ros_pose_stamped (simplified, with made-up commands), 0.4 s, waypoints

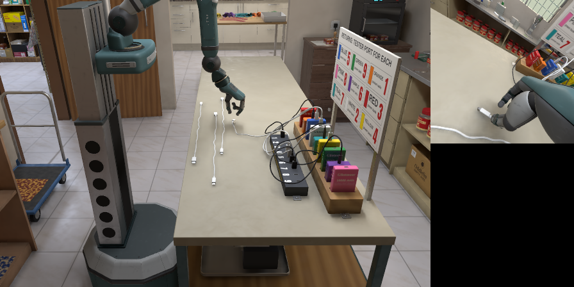R 491 -9 63, -9 17 -98, 95 -29 -14, 9, tips 15 29 124, 15 64 126, 6 43 75. Base. Camera 437 -1443 639, -2 89 -45, 100 1 -1
pose: {position: {x: 0.4907, y: -0.0095, z: 0.0631}, orientation: {x: -0.802, y: -0.590, z: -0.013, w: 0.095}}
gripper: {position: 0.0092}
thumb: {thumb_x: 0.0149, thumb_y: 0.0295, thumb_z: 0.1244}
index: {index_x: 0.0153, index_y: 0.0638, index_z: 0.1255}
middle: {middle_x: 0.0062, middle_y: 0.0435, middle_z: 0.0745}
base: {forward: 0.0000, left: 0.0000, turn_left: 0.000}

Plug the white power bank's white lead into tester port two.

pose: {position: {x: 0.5046, y: -0.0013, z: 0.0331}, orientation: {x: -0.778, y: -0.578, z: 0.132, w: 0.209}}
gripper: {position: 0.0000}
thumb: {thumb_x: 0.0161, thumb_y: 0.0369, thumb_z: 0.1220}
index: {index_x: 0.0166, index_y: 0.0552, index_z: 0.1231}
middle: {middle_x: 0.0064, middle_y: 0.0433, middle_z: 0.0740}
base: {forward: 0.0002, left: 0.0000, turn_left: -0.001}
